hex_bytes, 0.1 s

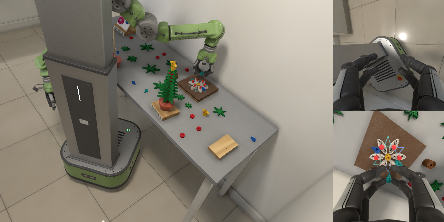R 293 773 1014, 0 100 1, -95 0 30, 10, tips 18 -13 146, 18 13 145, -18 14 146, -18 -14 146. L -515 1111 1000, 17 91 -39, -58 41 71, 50, tips 18 33 147, 18 -33 147, -18 -33 147, -18 33 147. Base. Camera 1630, 10 73 68, 99 -13 0

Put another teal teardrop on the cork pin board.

92D7FF7D97EF83C786EB58008008008008008008008008008008008008008008008008008009A1800800800800800800800800800800800800800800800
